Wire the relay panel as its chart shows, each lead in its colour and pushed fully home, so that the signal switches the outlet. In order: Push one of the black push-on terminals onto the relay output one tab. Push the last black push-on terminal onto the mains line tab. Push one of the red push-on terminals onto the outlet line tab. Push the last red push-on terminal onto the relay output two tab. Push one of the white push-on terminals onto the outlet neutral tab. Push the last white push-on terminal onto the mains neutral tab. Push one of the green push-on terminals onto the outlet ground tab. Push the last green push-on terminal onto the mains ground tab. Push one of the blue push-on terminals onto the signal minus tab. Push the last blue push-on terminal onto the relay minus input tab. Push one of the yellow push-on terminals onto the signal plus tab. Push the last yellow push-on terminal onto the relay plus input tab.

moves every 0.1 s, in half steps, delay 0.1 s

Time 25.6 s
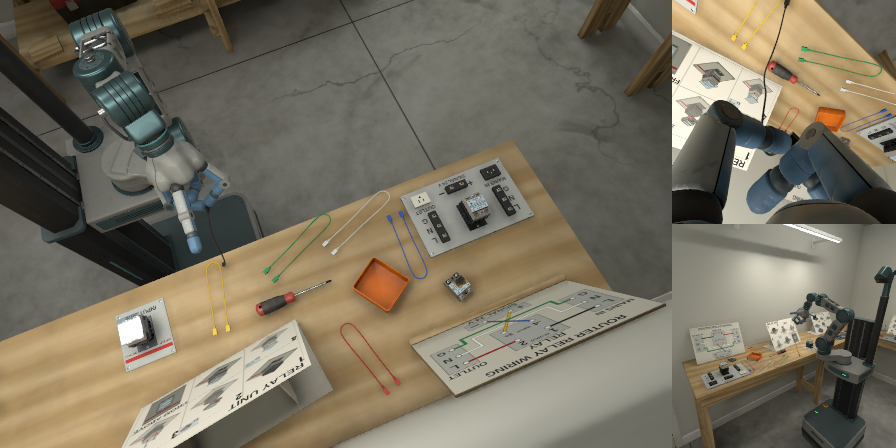C568 R419701343527588461595482527000t500496637i476500599m500514635r370500632e367670425

R538404529475500481500
R535414528478500482500
R530424522479500483500
R523438513482500487500e487476536
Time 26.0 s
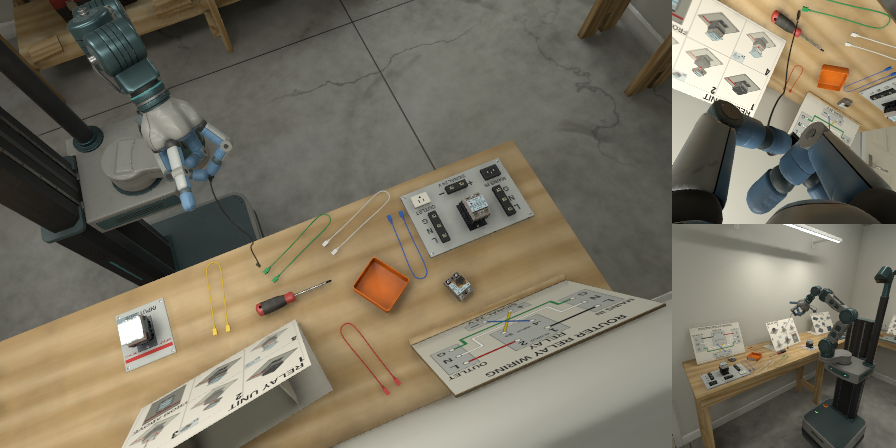C568 R427681349538576447592475531000t500496637i476500599m500514635r370500632e368668434

R516454513485500491500e479480522
R507472509491500495500
R502488499
R499498496497502500500
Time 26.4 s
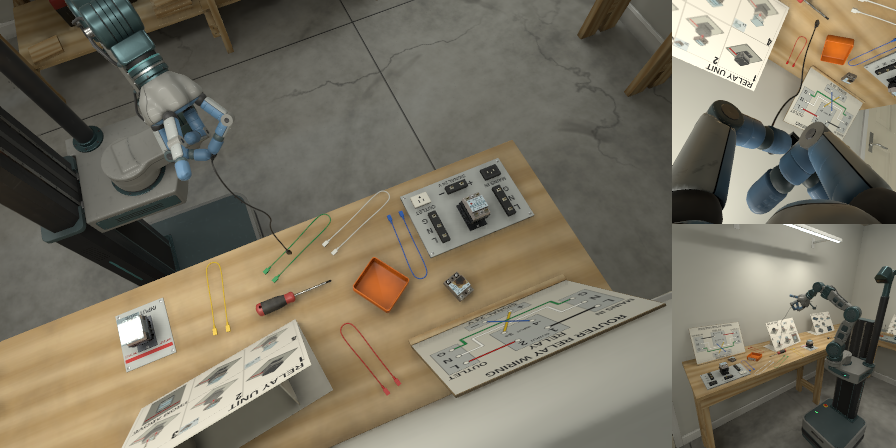C568 R432670352544568441590471534000t500496637i476500599m500514635r370500632e366664438

hold
R498500501
hold
hold
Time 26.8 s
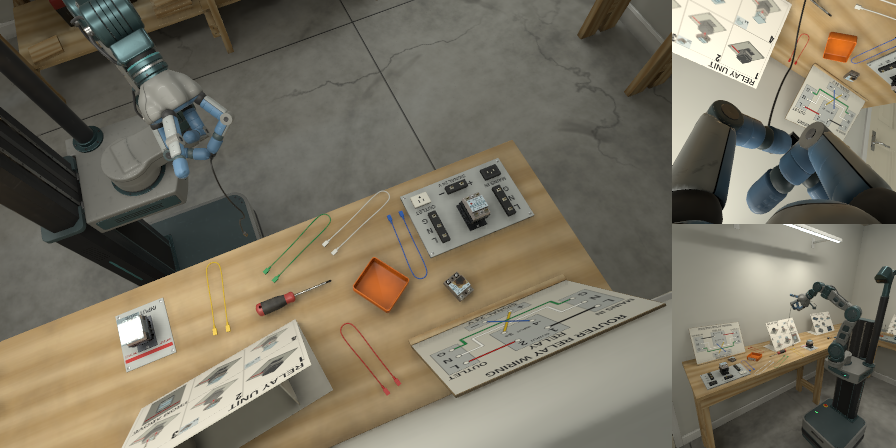C568 R431670351544567440590471534000t500496637i476500599m500514635r370500632e365663439

hold
hold
hold
B505500499
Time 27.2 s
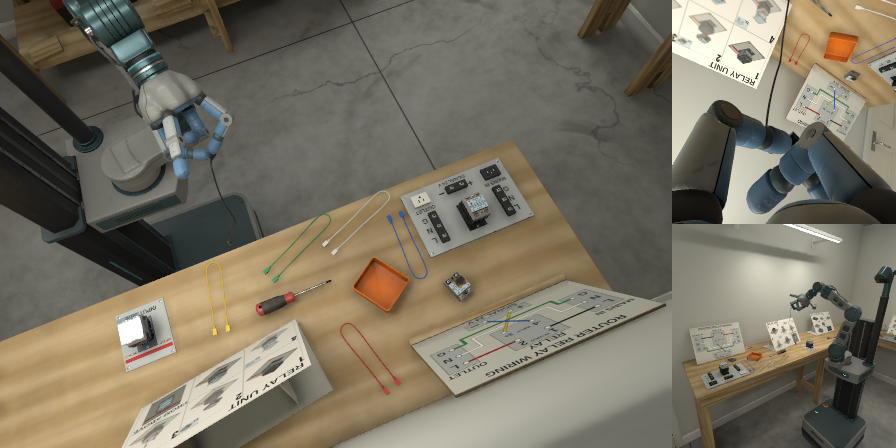C568 R432670351544567440590472534000t500496637i476500599m500514635r370500632e365663439

B515500495
B527500491
B538500486
B547499483
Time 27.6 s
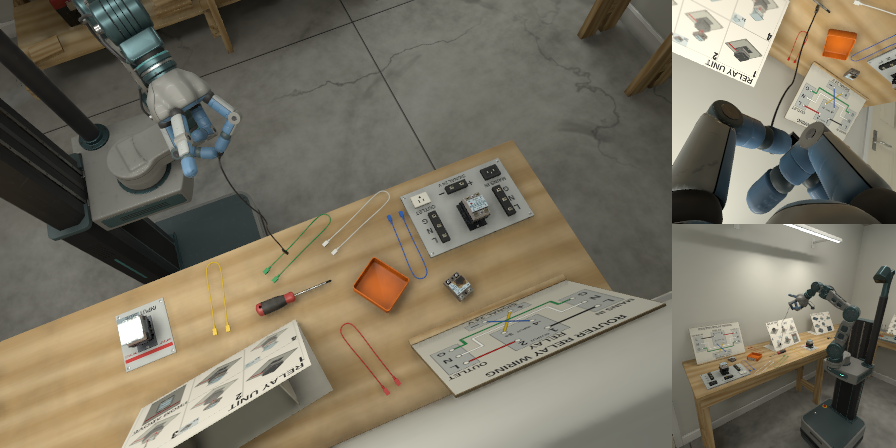C568 R437670352543567439590471533000t500496637i476500599m500514635r370500632e371663440

B555499480
B560499480
R502502499 B563499479
B564499477
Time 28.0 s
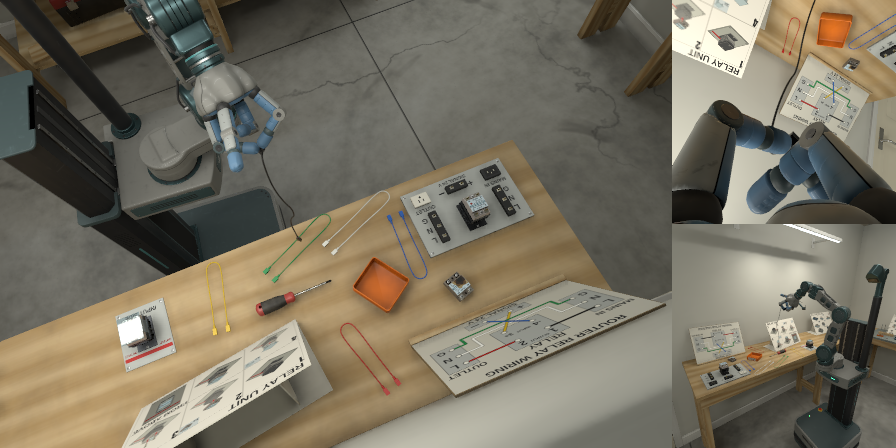C568 R456670353540567437592472527000t500496637i476500599m500514635r370500632e396663445

B562499478
B557499480
B549499483
R497498500 B541499487
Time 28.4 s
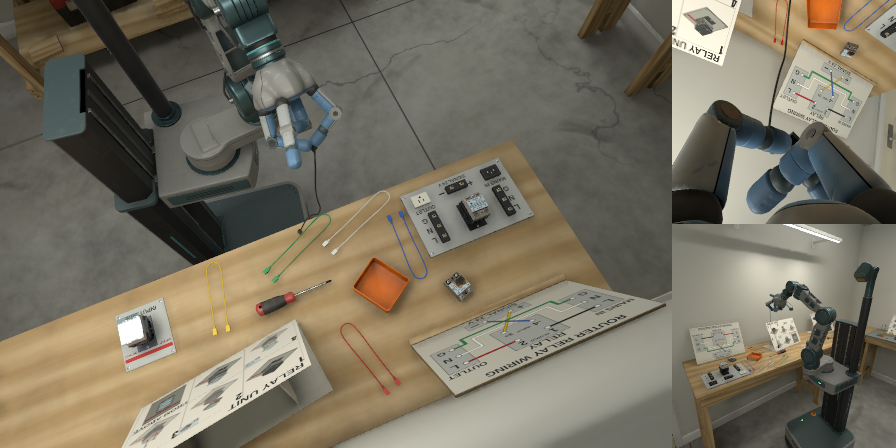C568 R479670353535567435594472521000t500496637i476500599m500514635r370500632e425663449

B531499491
B519500495
B508500499
B508500503
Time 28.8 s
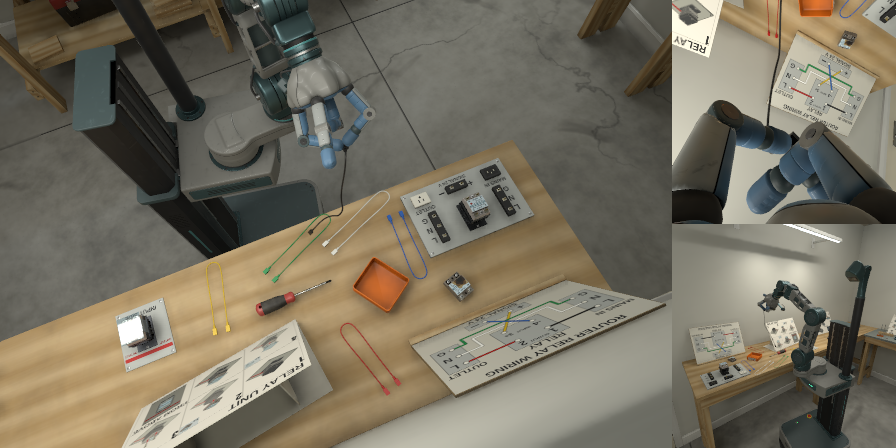C568 R491670353533567433594472518000t500496637i476500599m500514635r370500632e439663450

B517500507
B530500512
B541500517
B549501521
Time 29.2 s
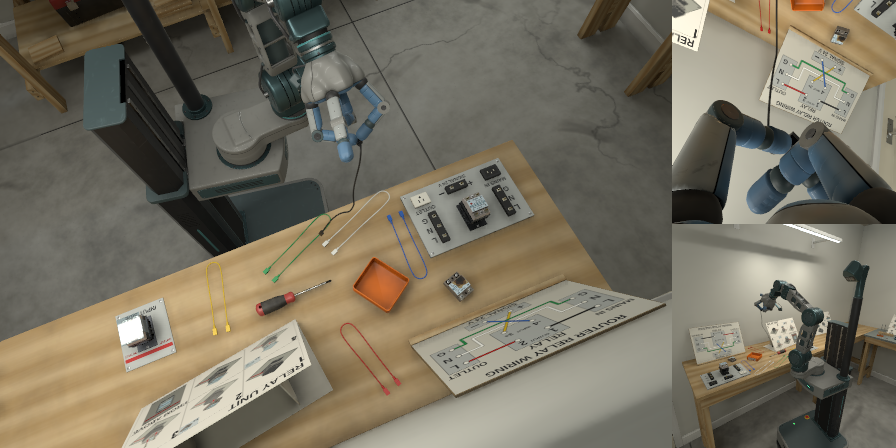C568 R499670356534567434594471520000t500496637i476500599m500514635r370500632e447663453

R501500502 B556501524
B561501524
B564501525
B563501526
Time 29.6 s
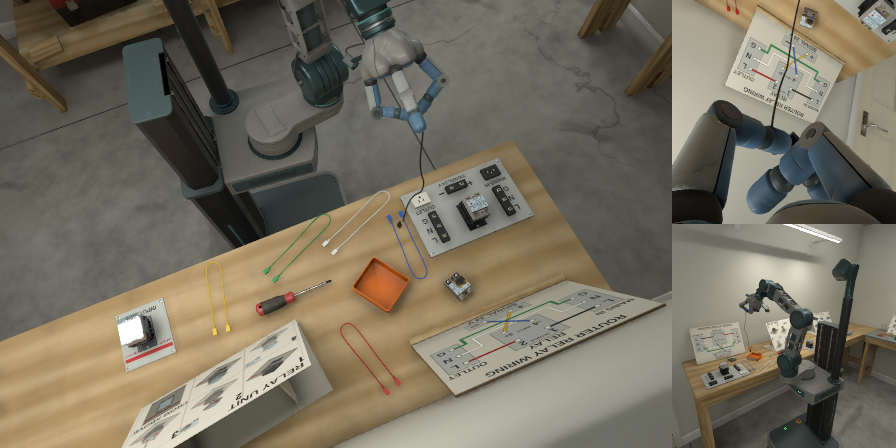C568 R527670368539567437592471526000t500496637i476500599m500514635r370500632e468663461

R500500500 B560501525
B555501522
B548501519
B538501515
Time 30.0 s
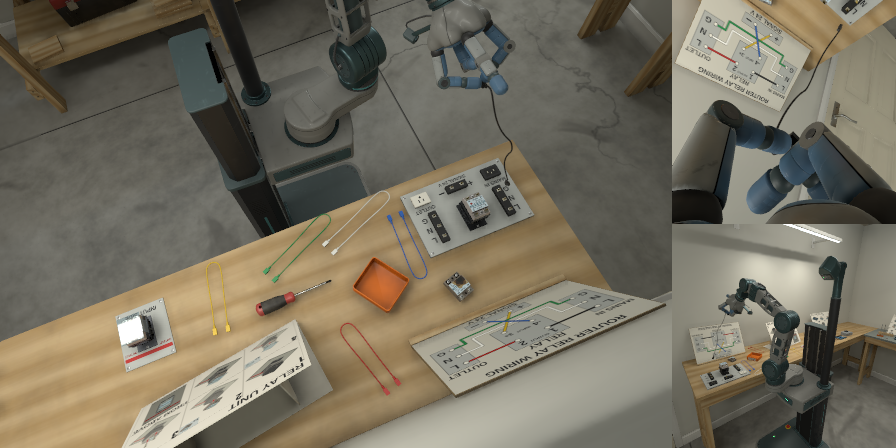C568 R556670384543567440590472533000t500496637i476500599m500514635r370500632e490663472

B527500510
R496498498 B515500504
hold
hold
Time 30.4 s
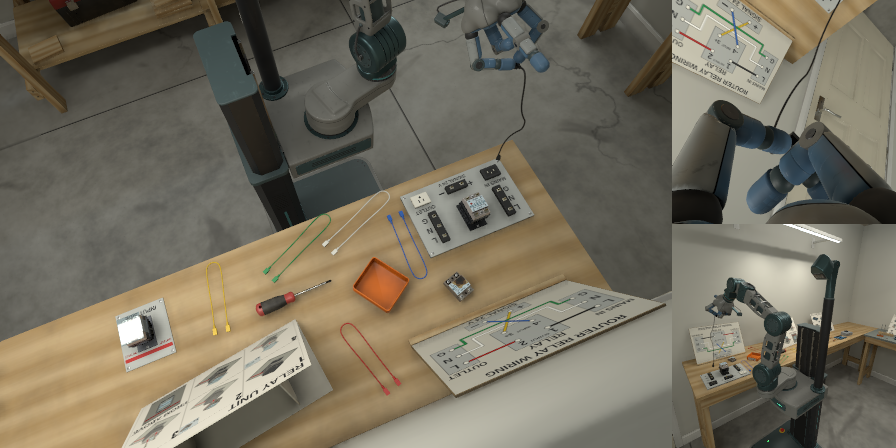C568 R570670392545567441589472536000t500496637i476500599m500514635r370500632e501663478

hold
hold
B500500500
hold
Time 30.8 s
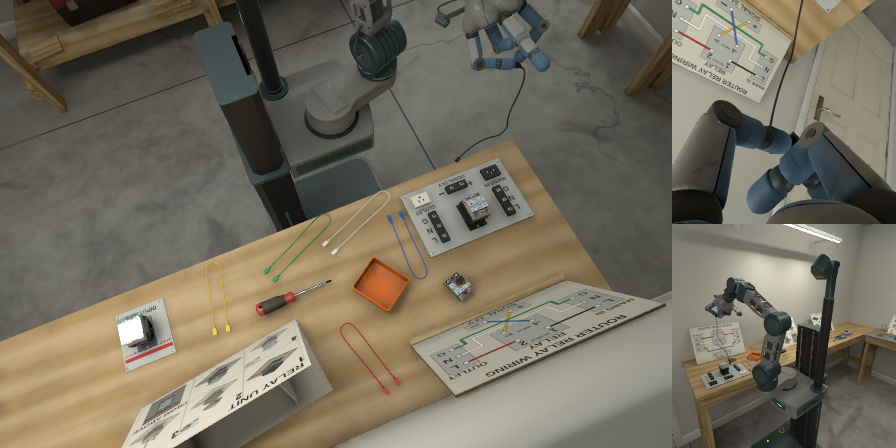C568 R570670392545567441589472536000t500496637i476500599m500514635r370500632e500663478

hold
hold
hold
hold
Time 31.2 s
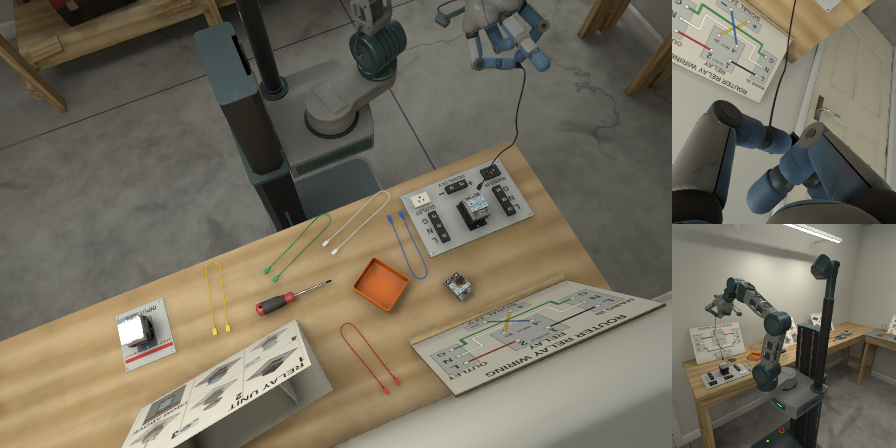C568 R569670392545567441589472536000t500496637i476500599m500514635r370500632e500663478

hold
hold
hold
hold
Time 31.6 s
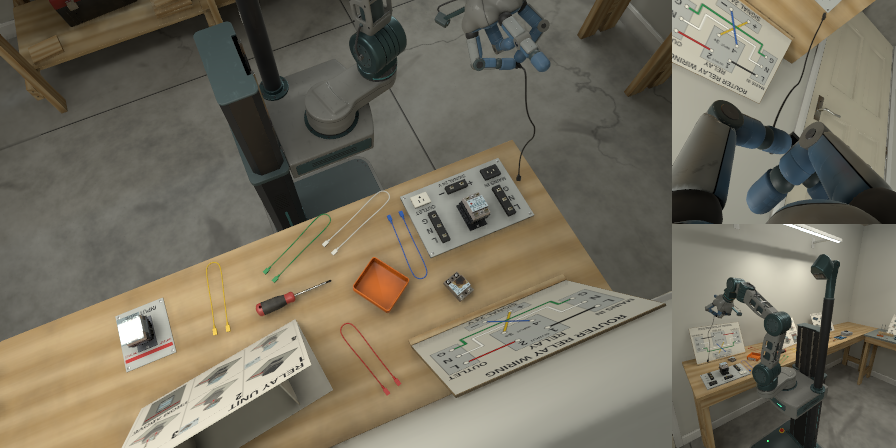C568 R569670392545567441589472536000t500496637i476500599m500514635r370500632e500663478

hold
hold
hold
hold
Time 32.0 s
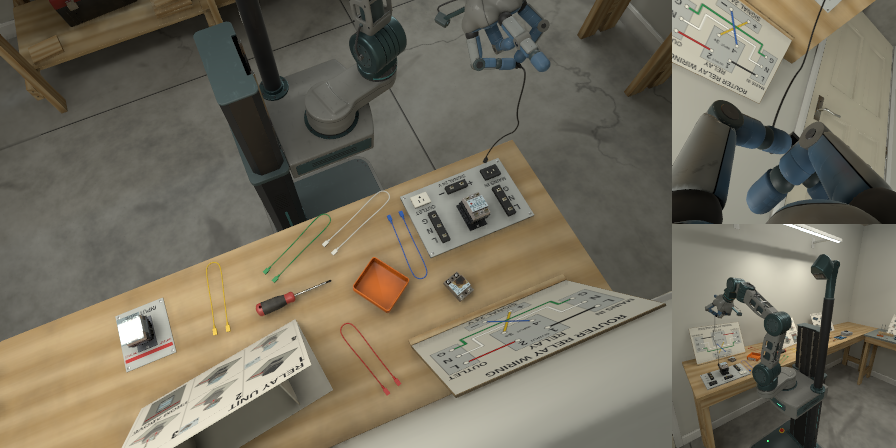C568 R569670392545567441589472536000t500496637i476500599m500514635r370500632e500663478

hold
hold
hold
hold
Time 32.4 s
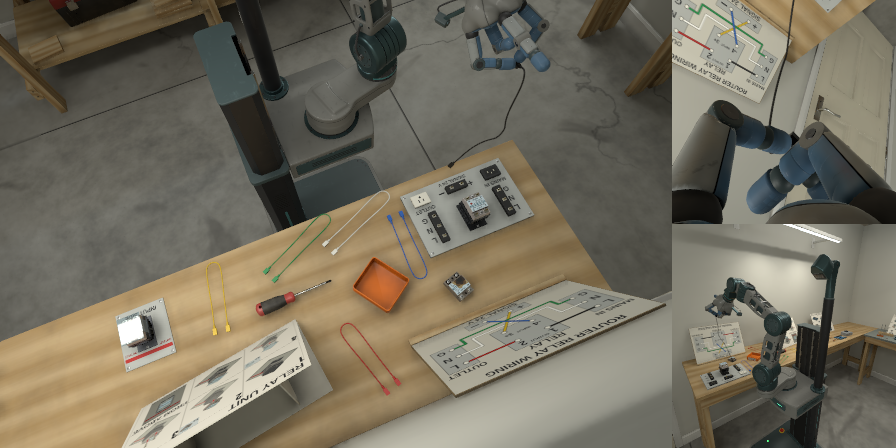C568 R569670392545567441589472536000t500496637i476500599m500514635r370500632e500663478

hold
hold
hold
hold
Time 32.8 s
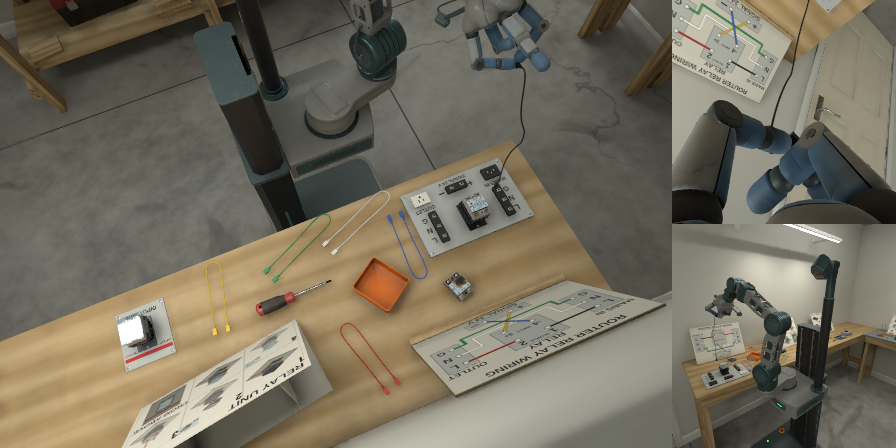C568 R569670392545567441589472536000t500496637i476500599m500514635r370500632e500663478

hold
hold
hold
hold
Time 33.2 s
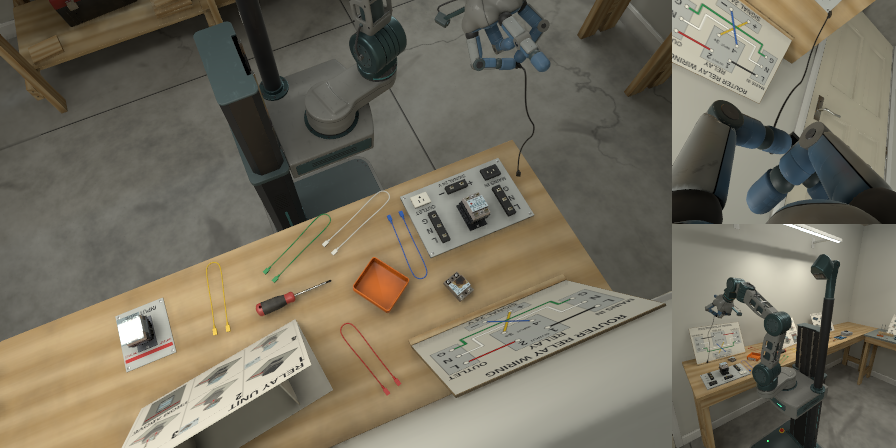C568 R569670392545567441589472536000t500496637i476500599m500514635r370500632e500663478

hold
hold
hold
hold
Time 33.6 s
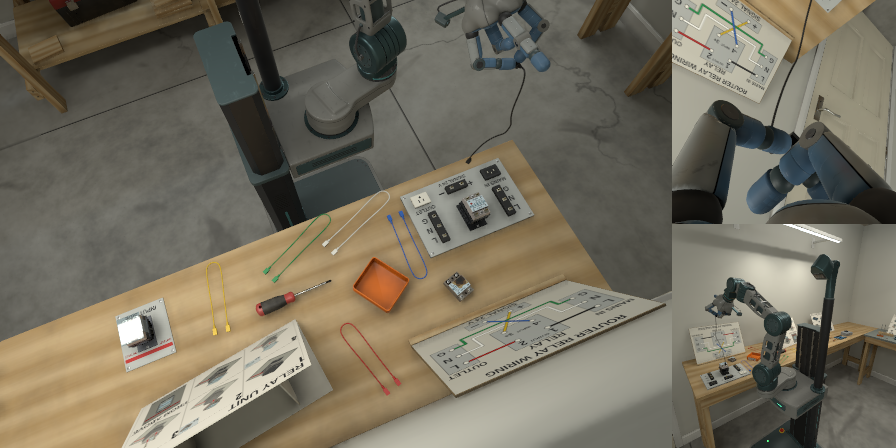C568 R569670392545567441589472536000t500496637i476500599m500514635r370500632e500663478

hold
hold
hold
hold
